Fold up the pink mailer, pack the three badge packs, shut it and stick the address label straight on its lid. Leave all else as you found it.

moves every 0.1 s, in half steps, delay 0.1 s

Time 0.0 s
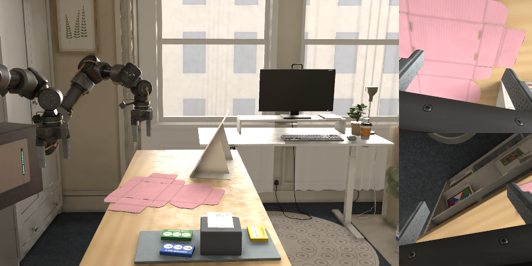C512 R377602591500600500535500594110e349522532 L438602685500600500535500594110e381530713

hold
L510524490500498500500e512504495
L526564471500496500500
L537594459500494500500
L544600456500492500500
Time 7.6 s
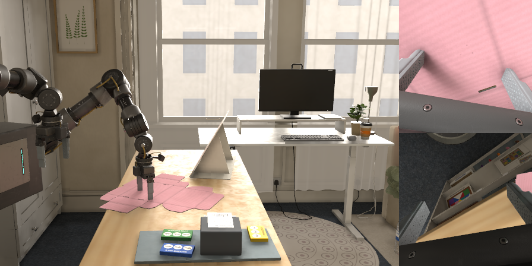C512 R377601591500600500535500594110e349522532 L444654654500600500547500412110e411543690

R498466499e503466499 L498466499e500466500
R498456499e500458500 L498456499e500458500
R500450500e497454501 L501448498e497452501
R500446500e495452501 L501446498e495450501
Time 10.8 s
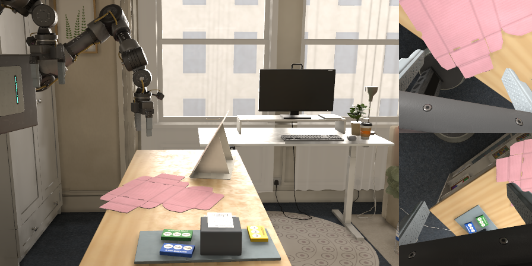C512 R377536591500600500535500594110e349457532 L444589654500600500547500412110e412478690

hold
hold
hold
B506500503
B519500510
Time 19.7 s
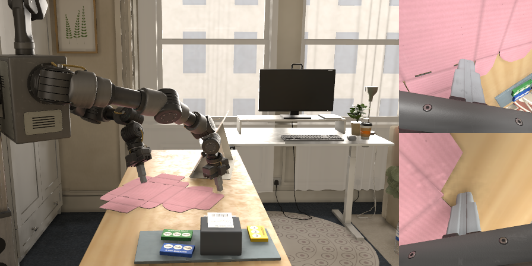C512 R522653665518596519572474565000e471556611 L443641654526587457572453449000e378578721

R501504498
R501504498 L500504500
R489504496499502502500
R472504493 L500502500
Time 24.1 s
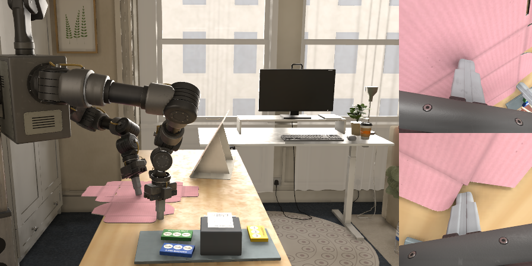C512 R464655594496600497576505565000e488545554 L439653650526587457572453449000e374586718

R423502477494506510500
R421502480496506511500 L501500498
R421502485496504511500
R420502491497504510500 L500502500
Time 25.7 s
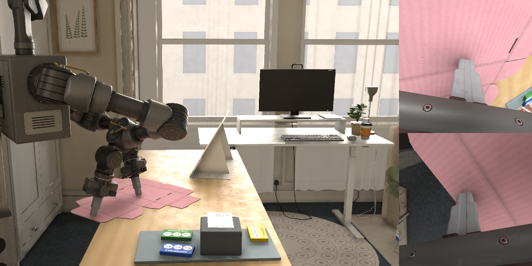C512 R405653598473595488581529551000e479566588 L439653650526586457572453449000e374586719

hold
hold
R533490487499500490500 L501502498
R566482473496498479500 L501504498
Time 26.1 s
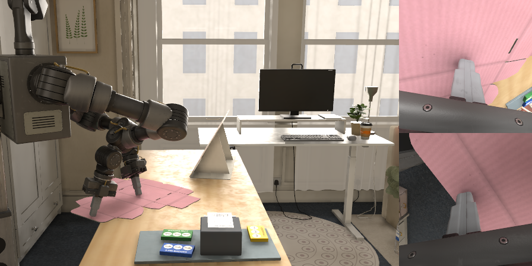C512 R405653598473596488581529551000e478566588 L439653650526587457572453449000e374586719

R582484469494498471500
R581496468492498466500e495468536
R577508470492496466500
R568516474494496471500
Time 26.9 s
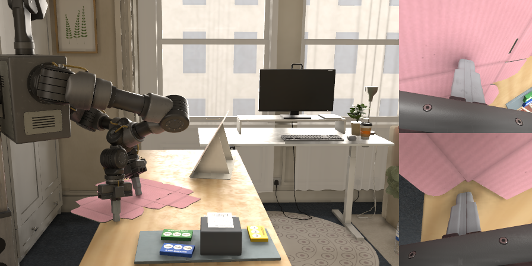C512 R428654589504598481585506552000e479559592 L439653650526587458572453449000e374586719

R461502517
R451502518
R446502517
R446502517
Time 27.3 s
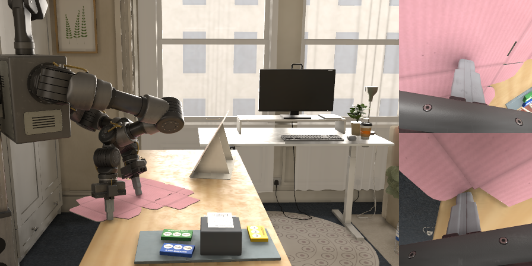C512 R422654591505598481585506552000e474562602 L439653650527587458572453449000e374586719

R447504520
R449504521e455512555
R447506525e451502562
R448506526e447496564
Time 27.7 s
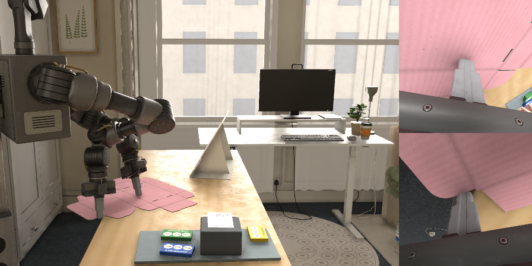C512 R411655596505598481585506552000e465565614 L439653650526587458572453449000e374586719

R455502527e450496554
R458502524e457500542
R474502517
R490500506
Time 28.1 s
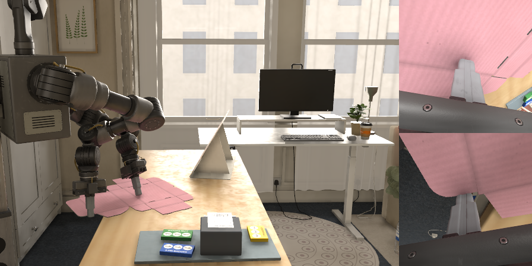C512 R401655601504598481585506552000e454565626 L439653650527587457572453449000e374586718

hold
hold
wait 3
R503500499
hold
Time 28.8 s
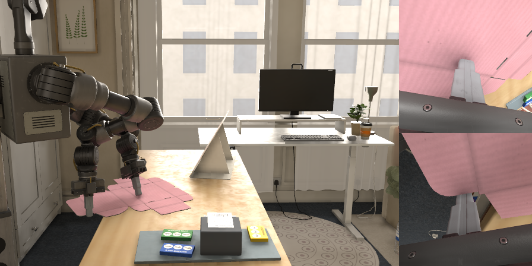C512 R401655601504598482585506552000e453565627 L439653650526587458572453449000e374586718

hold
R502500501
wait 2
R519468499502498504500 L482464515499500497530
R539442504508496507500 L458428529496502495500
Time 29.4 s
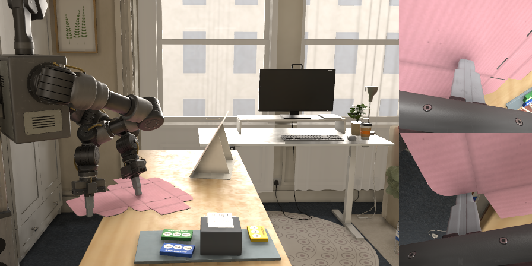C512 R401655601504598482585506552000e453565627 L439653650526587458572453449000e374586718

R558448527516492512500 L428430537489504487500
R571472550524488518500 L399456539483506481500
R579484564529486521500 L383474539478508474500
R580488565532484521500 L382480536476510473500
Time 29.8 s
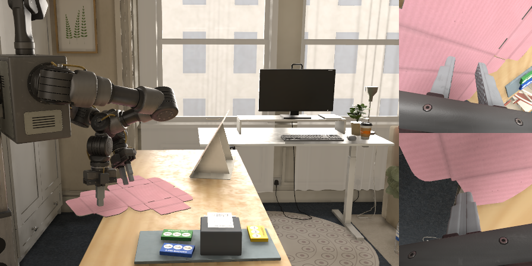C512 R412646606497600492581507558000e471553612 L425641657532581452567444451030e357584733

R582488566532484521500e570476330 L379484534476510473500
R583488568532484521500 L378482536476510470500
R580486569532486521500 L379482539476510470500
R582488570531486522500 L377486538474510469500
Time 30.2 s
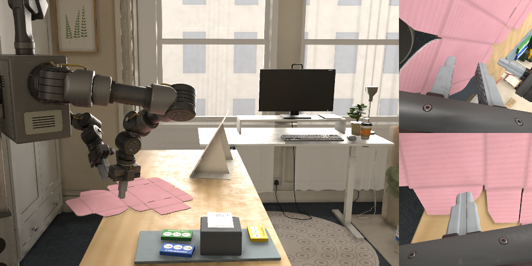C512 R429643620482598512573505568000e486548578 L400638665543565437551425457030e319586743

R582494577529488521500 L381496526471508467500
R585500586527490520500 L385508512468508463500
R577508590522494517500 L399528491466506459500
R569514593514498515500e493516544 L418544469463504460500
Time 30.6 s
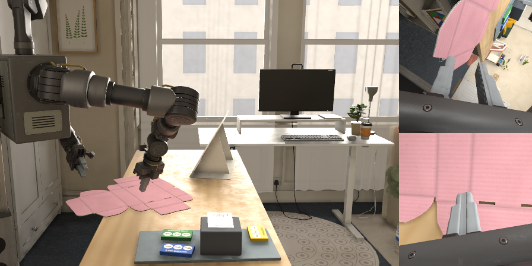C512 R447642635466590529567501575000e487549564 L375637671550541424530409471030e288579742

R563520596511502513500e489518563 L439560449464502463500
R557522590509504512500 L463566432467502465500
R534516557 L500560419478500478500
R513504521 L531546418492500491500
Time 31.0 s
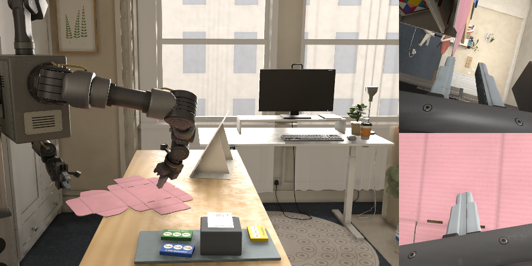C512 R461645654458583537566501575000e486553575 L362648662554506416504400496030e284591732

L530526444
L513510477500500500500
hold
hold
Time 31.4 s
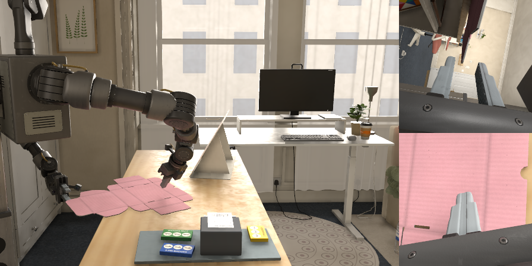C512 R462646657457582538567500574000e485554578 L367655650554500416500400500030e289601725

L499500502
hold
hold
R499502497
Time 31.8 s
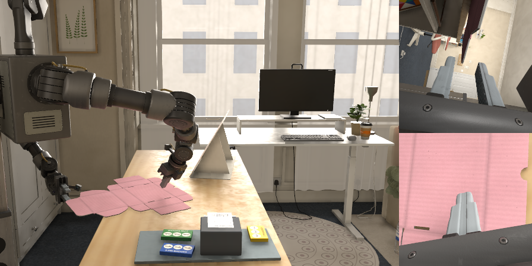C512 R462646657457582538567500574000e485554578 L366655650555500416500400500030e289601725

hold
hold
hold
hold
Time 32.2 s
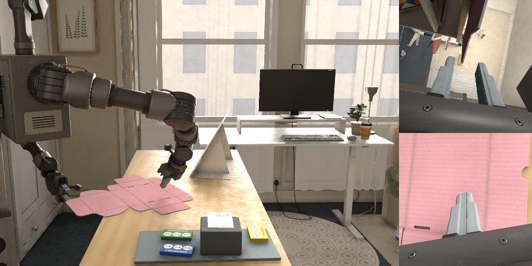C512 R462646657457582538567500574000e485554577 L366655650555500416500400500030e289601725

R499520497502500501500 L511500481
R498538499 L524500463
R498536499 L531498451e525522484
R502520501 L532498452
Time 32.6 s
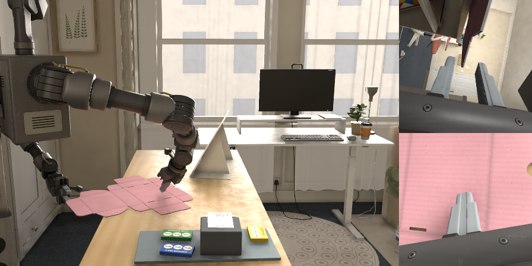C512 R462651657457582538567500574000e484557578 L369655645554500416500400500030e291603723

R500512500 L531498453
R500508500 L528496456501500503484
R500506500 L518476473495500509500
L509454492487500518500
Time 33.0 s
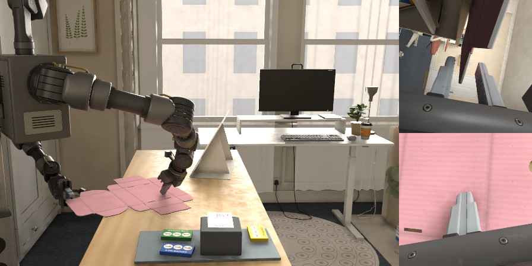C512 R462653657457582539567500574000e483559579 L375654636554500416501400501030e296607720

L509434505481500528500
L513420510477500535500
L520414514475502536500
L527410518474500538500
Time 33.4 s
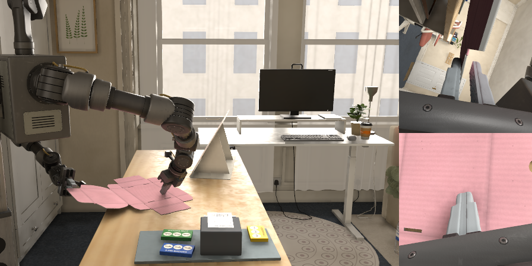C512 R462653657457581539567500574000e483559579 L377639636554501416523404514014e293604722

L534410524472500541500
L543410529471500543500
L552414534469500542500
L559418538470500545500
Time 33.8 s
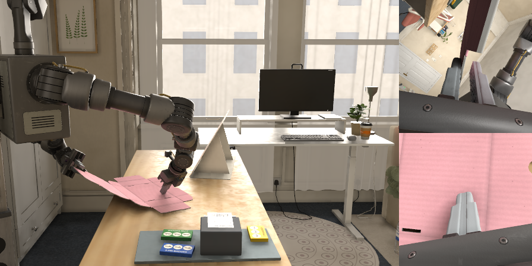C512 R462652657457581539567500574000e483559579 L385621641554501416549419531014e293600728

L566426542470500545500
L570434547470500545500
L577442551470500545500
L579450552471500543500
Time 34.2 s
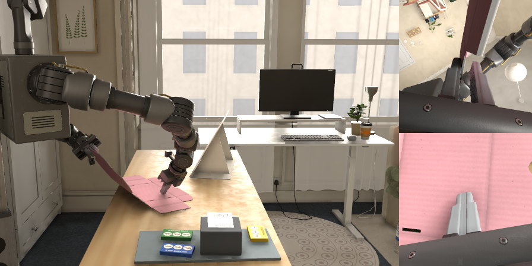C512 R462653657457581539567500574000e483559579 L398606650554500416572447545014e301596734

L584460555470500545500e563484522
L585470556471498543500e563486518
L585480556471498543500
L580490553473500540486
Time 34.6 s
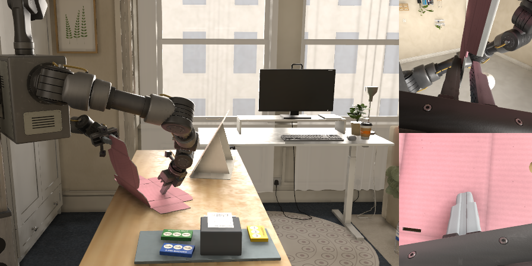C512 R462653657457581539567500574000e484559579 L415599661554500416583482553014e314593738

L577496551475500539500
L572504548476500537500
L570510547477498535500
L566516542479498532500
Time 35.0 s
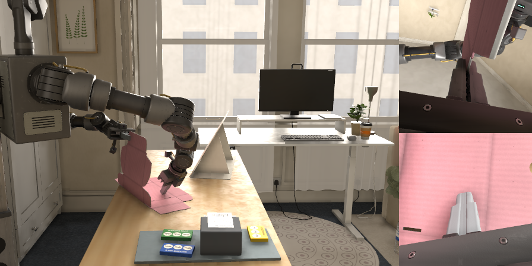C512 R462653657457581539567500574000e484559579 L431598671553500415584516553002e327592738

L557518537481498528500
R505504496 L548520532483498525500
R537486484502500504500 L536518525487496518500
R575464469505500507540 L526516519490496513500
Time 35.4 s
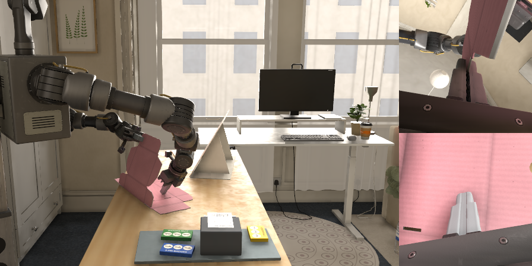C512 R463653656457581539567500574000e484559578 L442602678553500415578539549002e339591736

R590440464504500509540 L522514515493498512500
R579430462497502512540 L523516513492500514500
R553414468484510516539 L528522519488500516500
R524398475470516520500 L534530524485500522500
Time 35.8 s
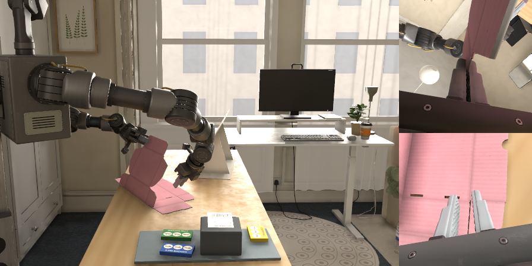C512 R480640649451577540568505573027e486552573 L447604681554500416573549547002e344590735

R505388480463518520500 L541540528482500527500
R499390481463518520500 L545548530480500530500
R498388480460520521500 L546552529480500530500
R498396480463518520500 L542550524484500528500
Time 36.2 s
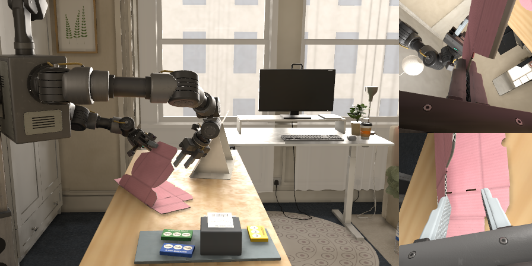C512 R481618644444578528574531559044e488537573 L456613688554499416562568539002e356588731

R498432487476512514500 L531542518486498524500
L522532515490498517500
R497498498496500502500 L512520507494500510500
L505508503
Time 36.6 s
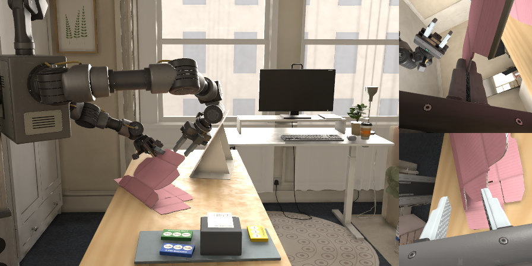C512 R481606642440577522575545548044e487528576 L462620691554500416550580532002e369583725

hold
hold
hold
hold
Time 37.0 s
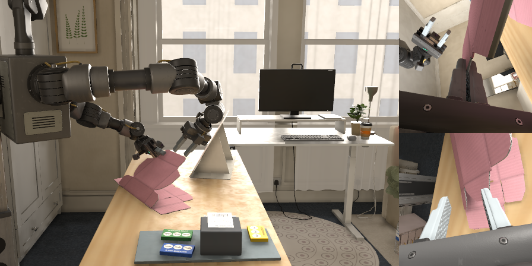C512 R481606642440577521575545548044e487528577 L462621691554500416549581532002e371582724

R499500502
hold
hold
hold
L489484491506500490500
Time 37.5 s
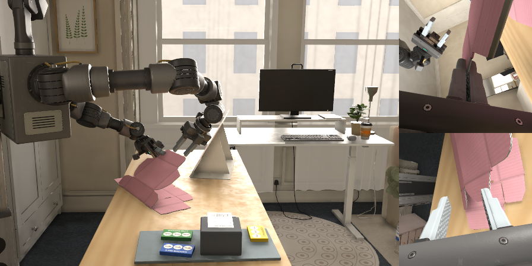C512 R481606642440577521575545548044e487528577 L462621691554500416549581532002e371582724

L475464483515500478500
L458446473521500468500
L444438465524500463500
L432436458527500458500e395528534
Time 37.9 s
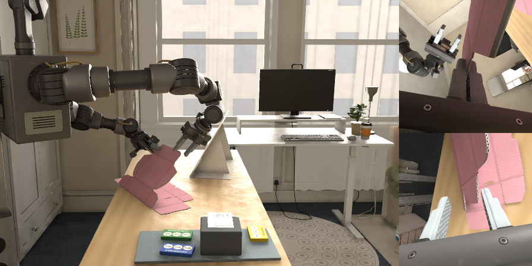C512 R481606642440577521575545548044e487528577 L456613687554500416562568540002e361586729

L426442453528500456500
L418448446531502453500
L411458442532502452500
L406468439532502452500
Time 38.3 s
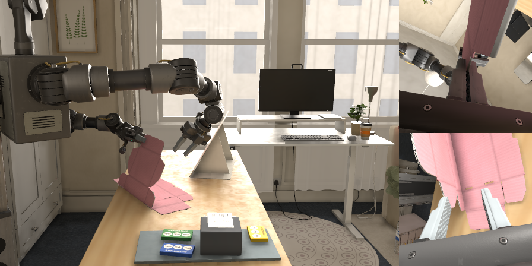C512 R481606642440577521575545548044e487528577 L441601677555500416578535551002e340592735

L403480435532502452500
L398492432533502450500
L396504431534502448500
L400518433534502448500
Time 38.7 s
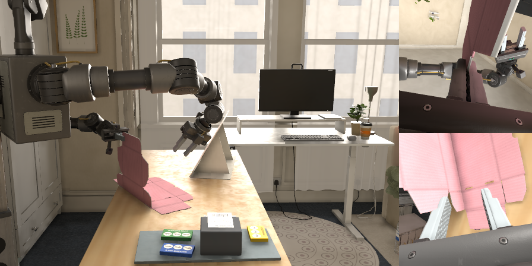C512 R481606642440577521575545548044e487528577 L421598664554500416584494554002e322594737

L405530436533500450500
L410540439531500453500e433508484
L414552441531502453500
L419562444532502452500
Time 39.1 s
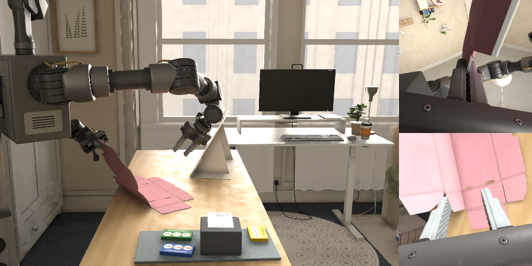C512 R481606642440577521575545548044e487528577 L401604652555500416574453548002e306596735

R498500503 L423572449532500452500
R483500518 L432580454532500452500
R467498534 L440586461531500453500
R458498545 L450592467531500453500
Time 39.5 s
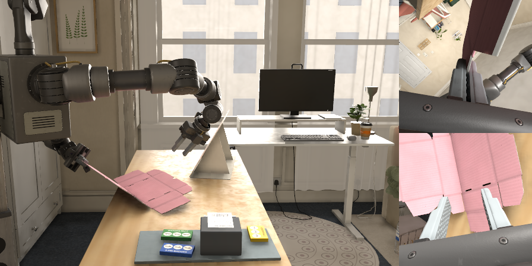C512 R479606644440577521575545548044e487528578 L386620642554500416551421533002e294599729

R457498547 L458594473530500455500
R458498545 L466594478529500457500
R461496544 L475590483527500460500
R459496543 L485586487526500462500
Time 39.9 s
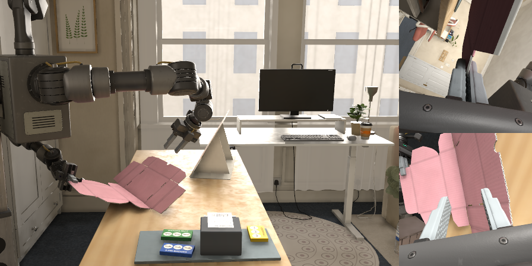C512 R470606654440577521575545548044e486530583 L377639637554499416523404515003e291604722

R460498542 L491576492523500467500
R473500526 L495546497515500481500
R491498511 L498516499
hold
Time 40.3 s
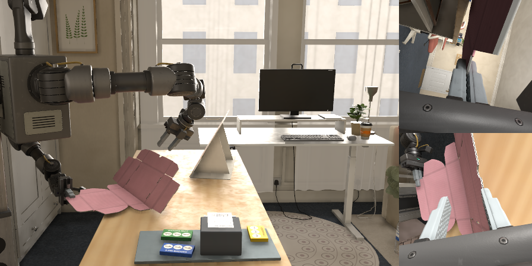C512 R464605661440577521575545548044e485531588 L375652635554500416504400503002e294608718

L501500498500500500500
hold
hold
R503536506499500502500
